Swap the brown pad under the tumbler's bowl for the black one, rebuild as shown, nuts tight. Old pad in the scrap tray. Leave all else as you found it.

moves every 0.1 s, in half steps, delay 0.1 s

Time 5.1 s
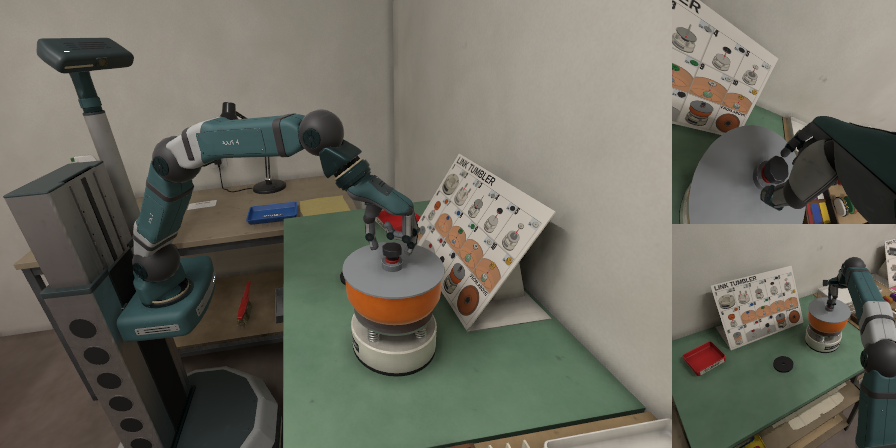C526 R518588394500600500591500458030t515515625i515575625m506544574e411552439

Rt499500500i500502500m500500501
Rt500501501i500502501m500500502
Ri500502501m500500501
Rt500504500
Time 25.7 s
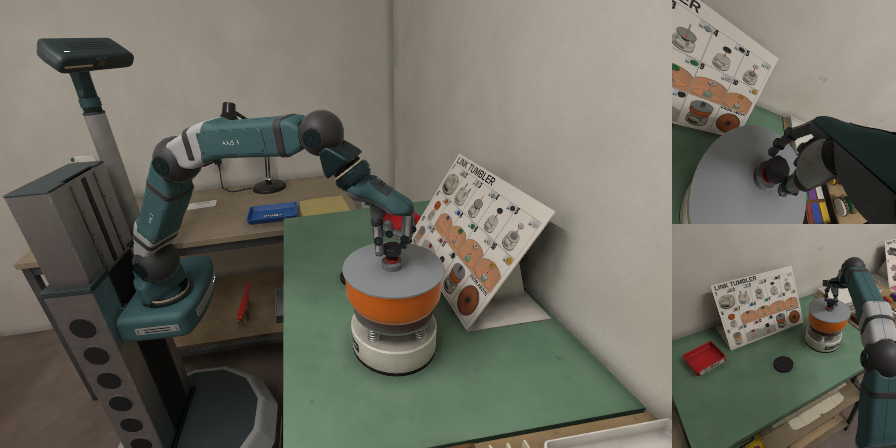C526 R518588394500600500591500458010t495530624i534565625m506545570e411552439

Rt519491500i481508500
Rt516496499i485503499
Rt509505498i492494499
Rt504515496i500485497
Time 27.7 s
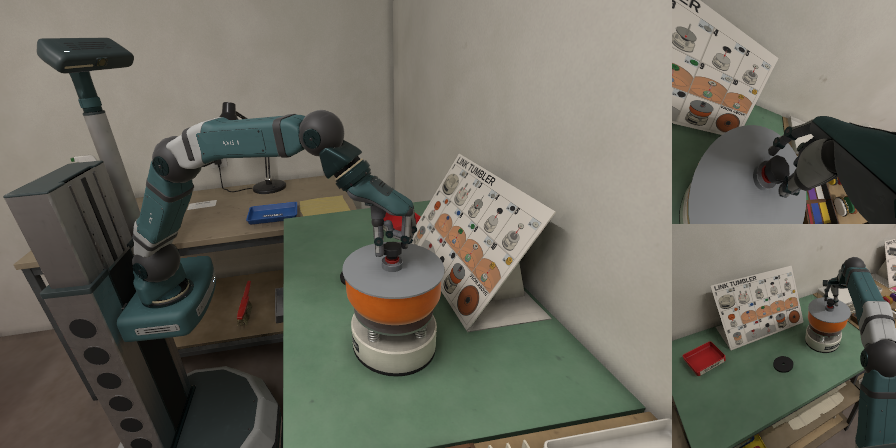C526 R518588394500600500591500458011t497530625i533567625m506545570e411552439

Rt518493499i482506500
Rt512501499i489498500
Rt506511498i497488498
Rt502519496i502481496
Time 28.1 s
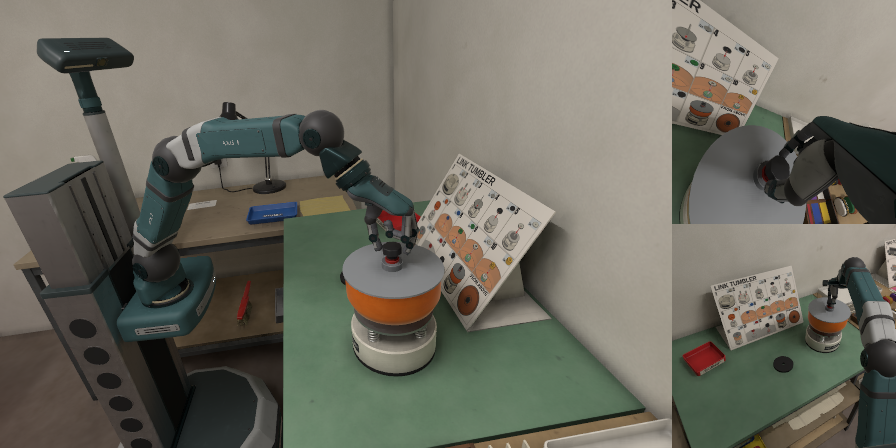C526 R518588394500600500591500458021t516523624i515572625m506545570e411552439

Rt497518495i503481495
Rt497518495
Rt496518495i503482495
Rt497519495i504481494
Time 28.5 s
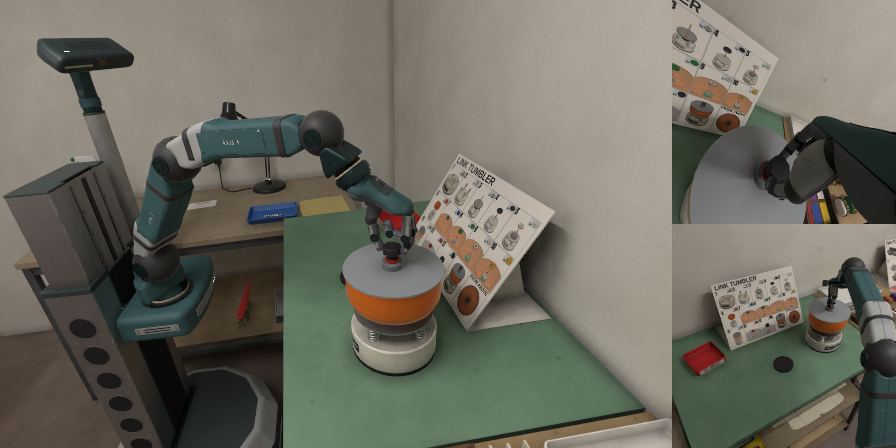C526 R518588394500600500591500459017t514526624i516570625m506545570e411552439

Rt497520495i505481494
Rt497522495i505480494
Rt498523496i503480495
Rt500523497i501480495
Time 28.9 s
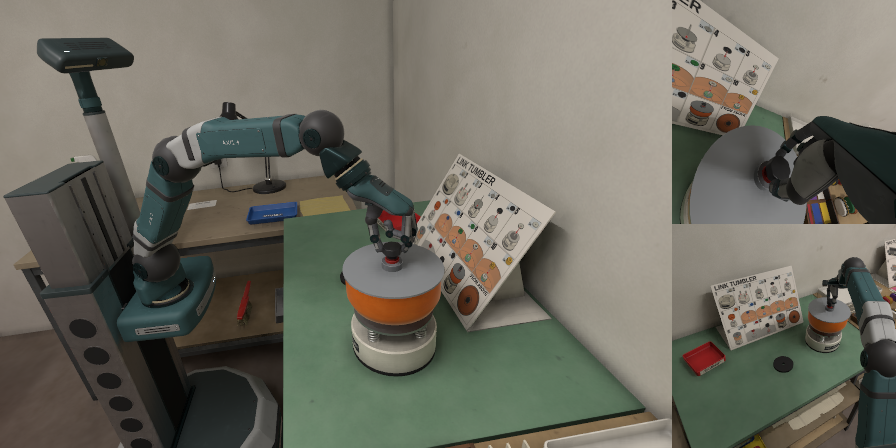C526 R518588394500600500591500458014t506527624i525567625m506545570e410552439

Rt503523497i498480495
Rt496505500i504497500
Rt495501500i504500500
Rt495499500i504502500
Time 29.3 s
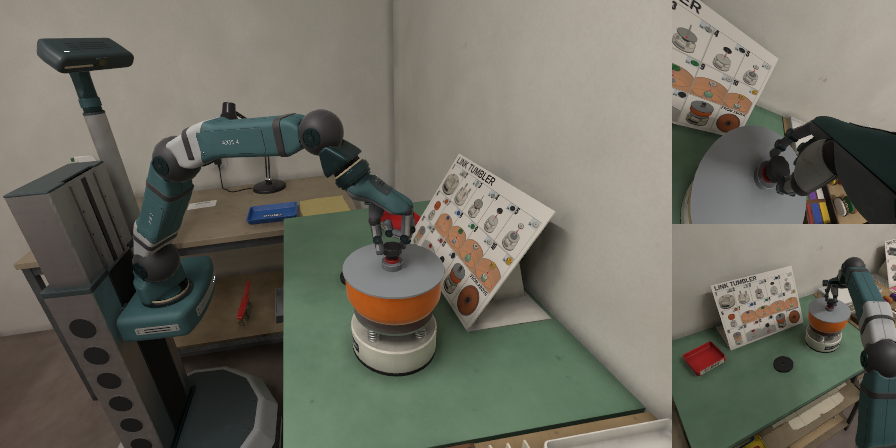C526 R518588394500600500591500458007t498531624i532563626m506545570e410552439

Rt499497500i501504500
Rt507493500i494508500
Rt516491500i486509500
Rt519492499i481507499
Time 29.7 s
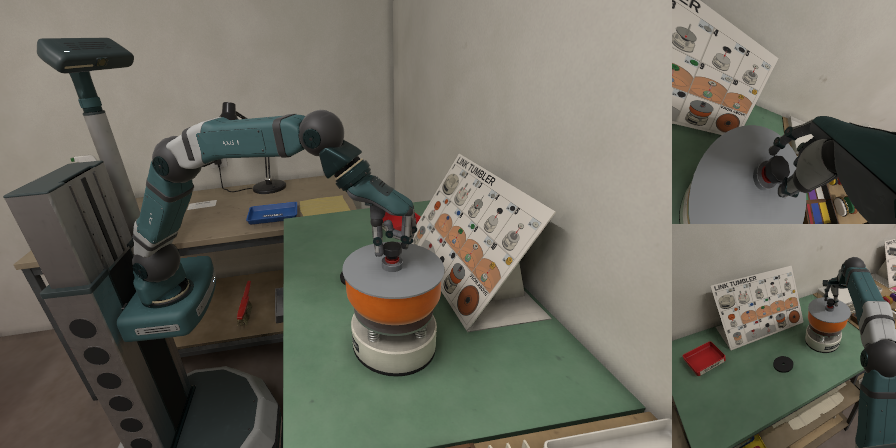C526 R518588394500600500591500458014t500528625i531569626m506545570e411552439

Rt515497499i486502499
Rt508507498i494492498
Rt503516497i500484497
Rt501520495i502481496
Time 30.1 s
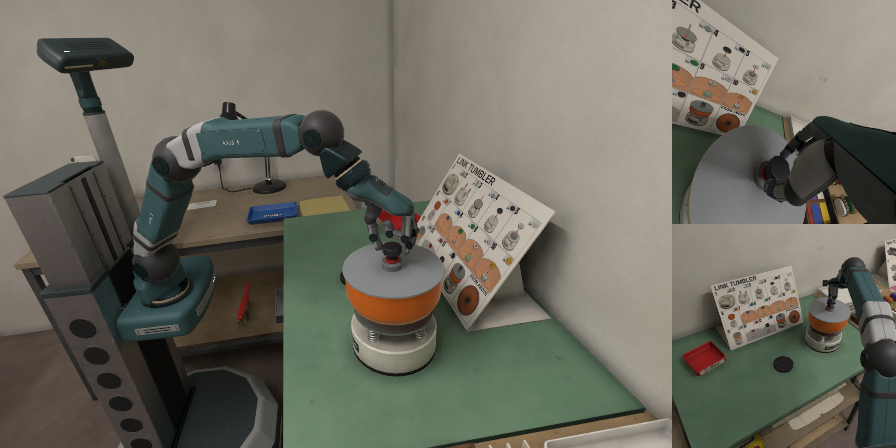C526 R518588394500600500591500458019t516524624i515571624m506545570e411552439

Rt497518496i503482496
Rt496518496
Ri505481495
Rt496520495i505481495
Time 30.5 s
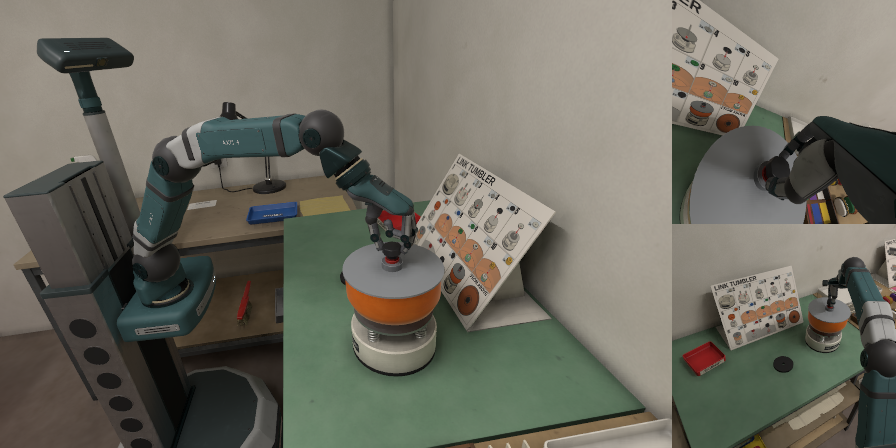C526 R518588394500600500591500459017t513526624i517569625m506545570e411552439

Rt497521495i505480494
Rt498522495i504480494
Rt500523496i502480494
Rt502523497i499480495
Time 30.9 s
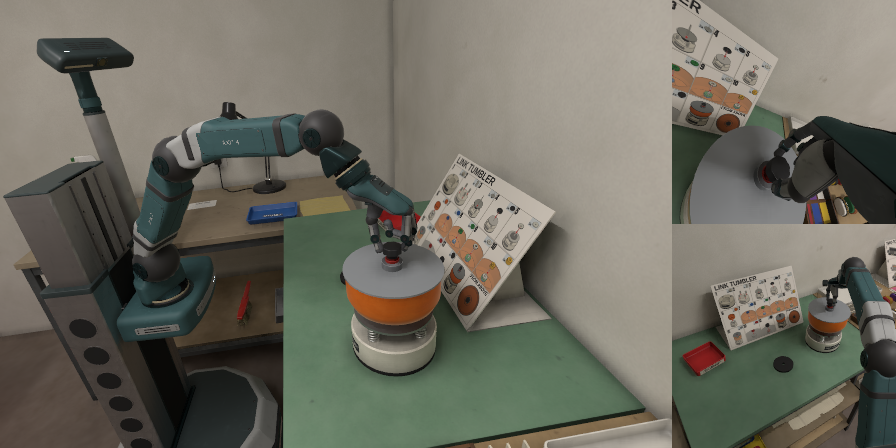C526 R518588394500600500591500458011t503529624i528565625m506545570e410552439

Rt504522497i496481495
Rt506514499i497487497
Rt501505500i501496499
Rt496499500i504502500
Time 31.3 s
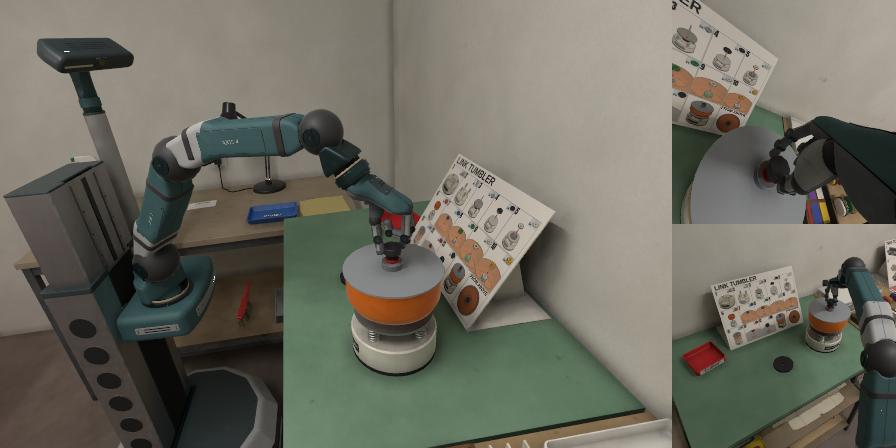C526 R518588394500600500591500458007t499532624i532562625m506545570e410552439

Rt497497500i503504500
Rt503494500i497508500
Rt512491500i489510500
Rt517491500i484508500
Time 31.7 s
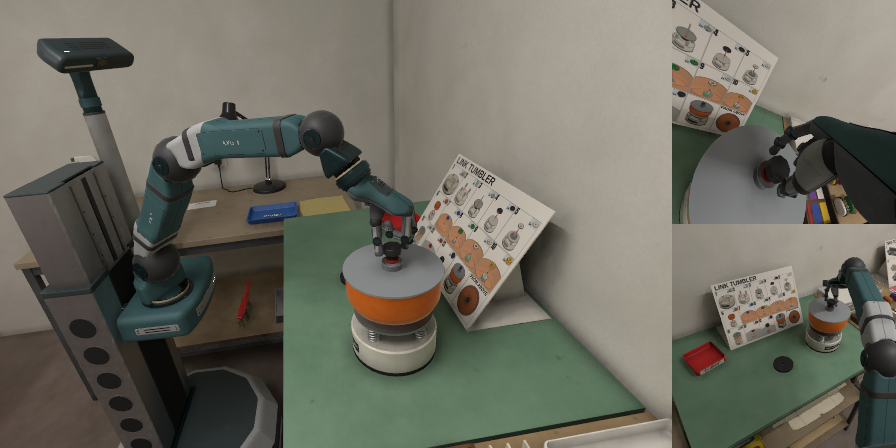C526 R518588394500600500591500458016t501527625i530570625m506545570e411552439

Rt499501500i501499500
Rt501500500i499499500m500499502
Rt506497499i495501500m500499504
hold
